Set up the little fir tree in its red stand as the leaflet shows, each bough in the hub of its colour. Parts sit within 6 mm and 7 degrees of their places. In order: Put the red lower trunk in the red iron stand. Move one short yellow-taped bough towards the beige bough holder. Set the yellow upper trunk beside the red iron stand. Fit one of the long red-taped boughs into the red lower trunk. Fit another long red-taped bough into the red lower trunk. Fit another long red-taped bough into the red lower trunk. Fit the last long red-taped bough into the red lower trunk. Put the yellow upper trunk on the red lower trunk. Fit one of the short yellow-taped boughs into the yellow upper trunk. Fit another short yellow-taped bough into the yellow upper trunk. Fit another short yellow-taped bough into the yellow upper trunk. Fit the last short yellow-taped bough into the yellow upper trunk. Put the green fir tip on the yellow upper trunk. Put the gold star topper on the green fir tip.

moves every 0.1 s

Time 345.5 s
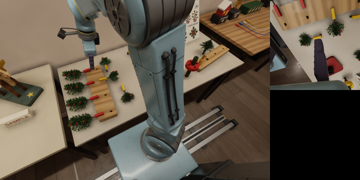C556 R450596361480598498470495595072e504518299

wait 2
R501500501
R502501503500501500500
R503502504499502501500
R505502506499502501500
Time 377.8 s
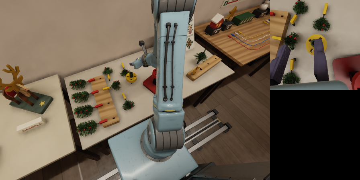C556 R503639400446561558573500569044e524533340

hold
hold
hold
R493500492500497500500
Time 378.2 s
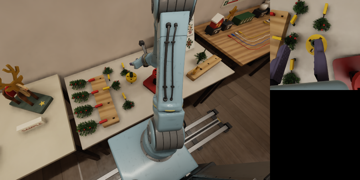C556 R503639400446561558573500569044e524532340

R486502483501493500500
R477505471501487501500
R470509462500483501500
R466511457500481500500
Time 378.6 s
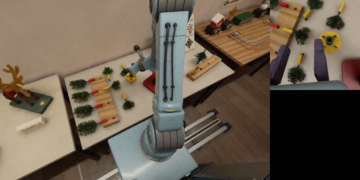C556 R495640391438560550563500578044e522533340

R466513456499481499500
R467515456499481498500
R468517456498481496500
R469518458498481494500e481506505
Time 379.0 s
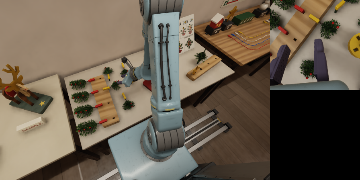C556 R479647369427563527535500594044e516535342

R470519460498482492500e478507504
R471521462498483491500e472507501
R473522463498484490500
R476522465498485488500
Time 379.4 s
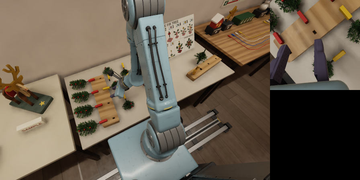C556 R466656352432573507509499600044e504538343

R478522465499485487500
R478523467501486487500
R479524468501486487500
R480524469502487486500
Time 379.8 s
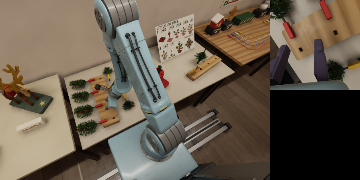C556 R458665340445583495490499599044e486542338

R481523471503487486500
R481523472503487486500
R482523474504488486500
R486519479504491489500
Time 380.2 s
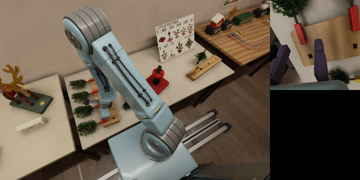C556 R448677326468594490468500595044e467548327

R491513486502494493500
R495506494501497497500
hold
hold
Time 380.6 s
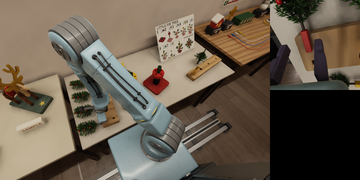C556 R446680322474596490463500593044e462550323

hold
R501508498
R501517495
R501523494500500499500
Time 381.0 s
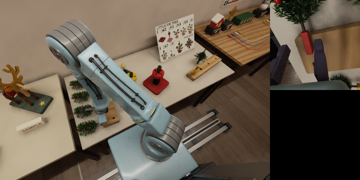C556 R446684321474596490463500593044e458554322

R501523493e479524498
R501517494e485518499
R500510495e491511498
R500504497e496505498
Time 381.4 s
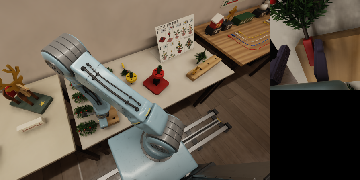C556 R446692319475596490463500593044e451561321

Re499502499
hold
hold
R500500500500500500460
R500500500500500500460
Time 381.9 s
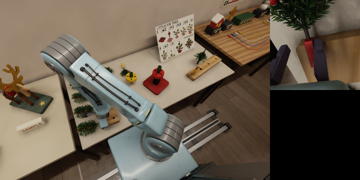C556 R446692318475596490463500593043e451562321

R500500500500500500460
R500500500500500500466
hold
hold
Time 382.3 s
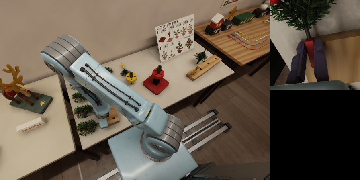C556 R446692318475596490463500593013e451562321

R500499501
R500495501
R500488501
R500477500
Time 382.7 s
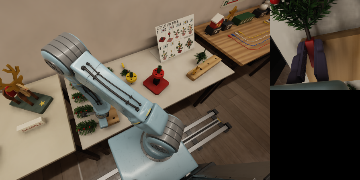C556 R446689318475596490463500593013e452559321

R500470500
R500470501
R500475501
R500485500
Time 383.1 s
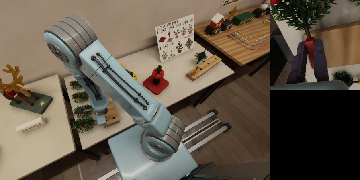C556 R446678319475596490463500593013e463547320

hold
hold
hold
B500501500
B500507500
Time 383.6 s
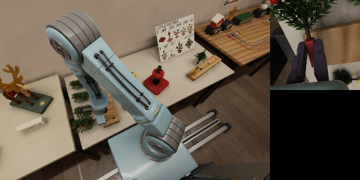C556 R446676318475596490463500593013e464546320

B500518500
B500532500
B500543499
B500552499
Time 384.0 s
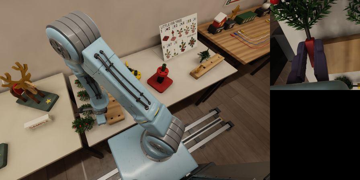C556 R446676318475596490463500593013e464546320

B499558499
B499561500
B500559500
R500500501 B500556499
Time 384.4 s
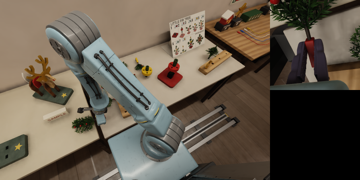C556 R446676318475596490463500593013e464546320

B499549499
B499539499
B500528500
B500515500
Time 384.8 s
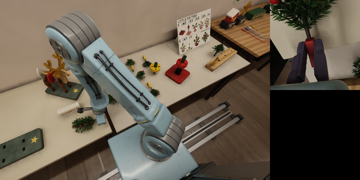C556 R446676318475596490463500593013e464546320

hold
hold
hold
hold
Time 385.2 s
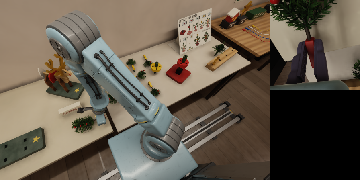C556 R446676318475596490463500593013e464546320

hold
R508497507500502500500
R517494515500504500500
R528490525500507501500
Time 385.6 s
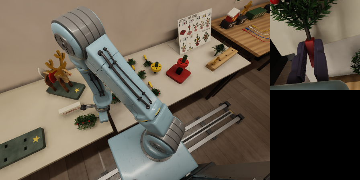C556 R451674323474596491467500594013e467545322

R536487533500509500500
R540487536500510500500
R540487537500510500500e547488528
R541488537500510500500e553489528
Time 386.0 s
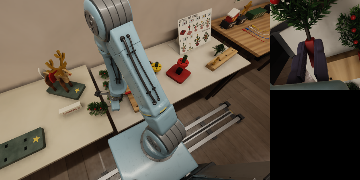C556 R468669338473596495481500598013e484539333

R541488538500511501500e551490521
R541489538500511501500e547491514
R541489537500510500500e545493511
R542490538500510500500e540494507
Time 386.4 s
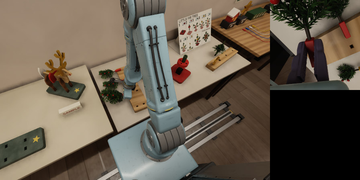C556 R486664354472596500497500600013e505536340

R541490538500510500500e532496504
R541491538500510500500e523498503
R541492538500511500500e515500503
R541493537500511500500
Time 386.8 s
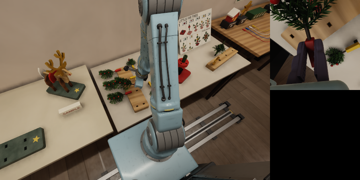C556 R504660371472596504513500599013e516534342

R542493538500510500500
R542493539500510500500
R540494538500510500500
R541495538500511500500
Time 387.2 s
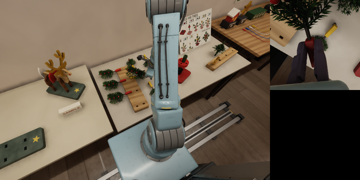C556 R523657388473596508528500596013e521537346

R541496538501511500500
R542496538501510500500
R542496538500510500500
R542497538500511500500
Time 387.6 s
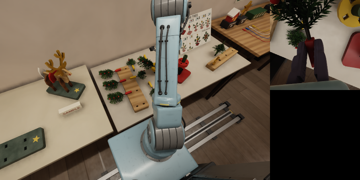C556 R541655404474596512543500590013e526543353

R541499537501511500500
R543499538501511500500
R543499538501510501500
R542499538501510501500
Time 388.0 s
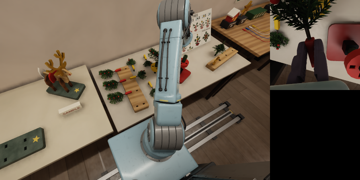C556 R557655418476596516556500583013e533552361

R543499537501511500500
R543501537501511500500
R541502535501510500500
R533503528501508500500
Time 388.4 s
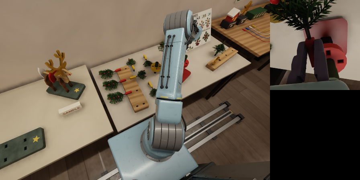C556 R578655435479596520569500572013e542566369

R522503518501505500500
R511501509
R504501503500501500500
hold
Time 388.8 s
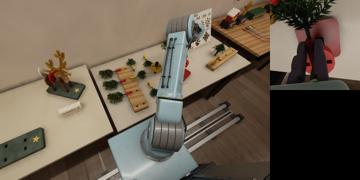C556 R582656439479595521572500570013e547572371

hold
R501501497501500500500
R502503494
R503505494
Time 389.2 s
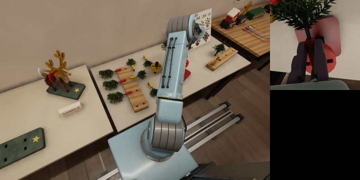C556 R583657437479595522572499570013e547571371

R503506495
R502507497
R501508499
R500511500501500500500
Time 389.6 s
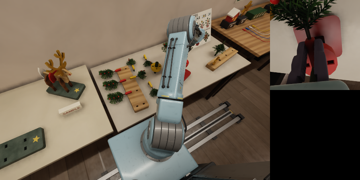C556 R583660436479595522572499570013e547572371

R500512500
R500510500
R500507500
hold
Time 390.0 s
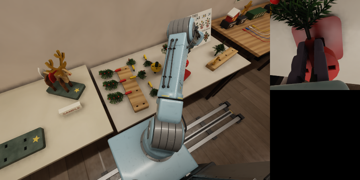C556 R583664436480595523572499570013e548573372

hold
hold
R500502500500500500531
R500501500
hold
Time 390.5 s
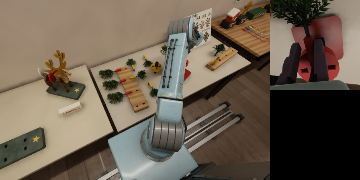C556 R583664436480595523572499570030e548574372

hold
hold
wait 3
R501498500
R503494501
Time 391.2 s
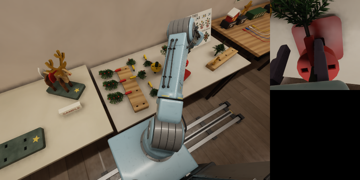C556 R583664436479595523572499570044e548573372

R505483500
R507472499
R505461498
R501454499501499501500
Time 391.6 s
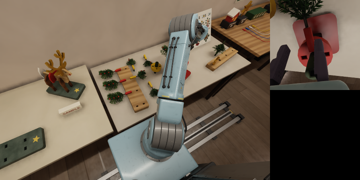C556 R586652436480595523572499570044e548568369

R487460499502496503500
R474473500504493505500
R460491500506490508500
R451506499507487509500
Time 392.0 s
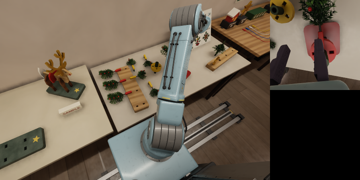C556 R576640436470592526565499576044e546559364

R446515499507485510500
R445516499506485510500
R446516498505486510500
R445517498504486509500
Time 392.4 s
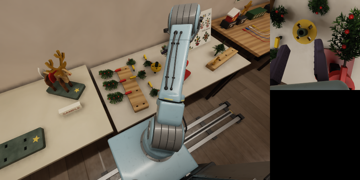C556 R552647435452584526546499589044e544558364

R445517497503485507500
R445517497502485505500
R447517497501486503500
R446518497500486501500
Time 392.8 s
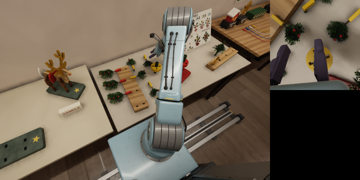C556 R528654434440579517526499597044e538562367

R446518496499485499500
R446519496499485498500
R448519497500486495500
R449519497500486493500
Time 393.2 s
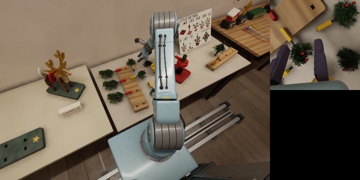C556 R505662433441581503504499600044e526568371

R448519497500485491500
R449519497501485490500
R449520497502486488500
R450521497502486487500
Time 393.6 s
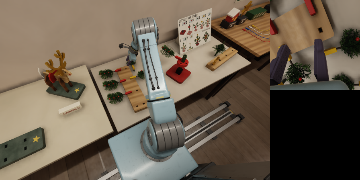C556 R485670432452588493485499599044e507575372

R452521497503487487500
R456520498504488488500
R468515499503491491500
R480510500502494494500
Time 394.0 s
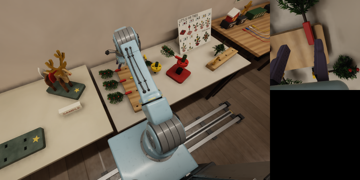C556 R465679431472595490465500594044e489584370

R491505500501497497500
hold
R500500500
hold
R500501500
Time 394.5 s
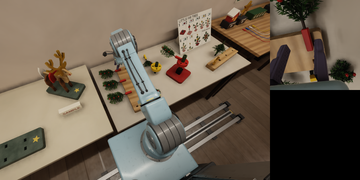C556 R462680431475596490463500593044e487586370

R500508498
R499515496
R498522494
R499524493501500501500
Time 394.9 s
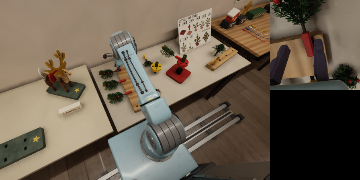C556 R461686430475596490463500593044e486589370

R500518494
R500510496
R500504497
hold
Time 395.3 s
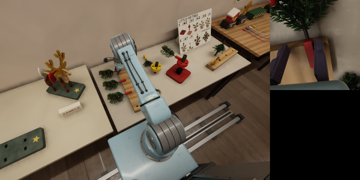C556 R461692428474596491462499593044e486591371

hold
hold
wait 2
R501500501
hold
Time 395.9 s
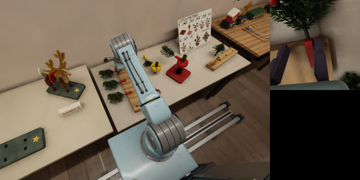C556 R462691428474596491463499593044e486591371

hold
hold
R500500500500500500460
R500500500500500500460
R500500500500500500460
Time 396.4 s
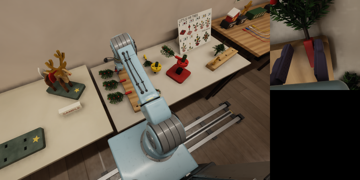C556 R462691428474596491462499593032e486591371

R500500500500500500468
hold
hold
hold
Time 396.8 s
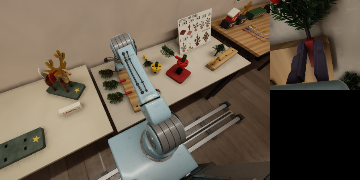C556 R462691428474596490463499593013e486591371

R500496501
R500490501
R500480501
R501473501500499500500
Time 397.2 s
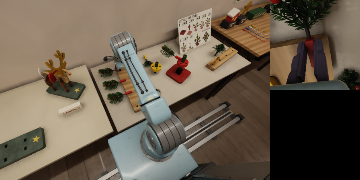C556 R462687428474596490463499593013e486588370

R507473501500495500500
R513476500500490500500
R520482500500485500500
R525487500500482500500
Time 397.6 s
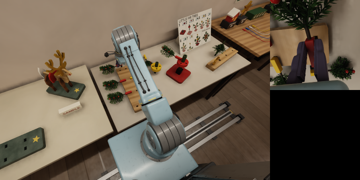C556 R467677428476596487450499587013e490580369

R528489501500481500500
R528489501499481500500
R528489501499481500500
R528490501500481500500
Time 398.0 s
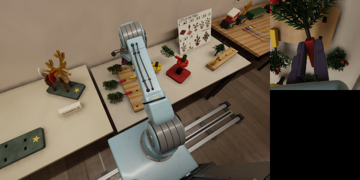C556 R479672428480596480428499569013e498578371

R528489501500480501500
R528489501500481500500
R529490501500481500500
R527490501499481500500
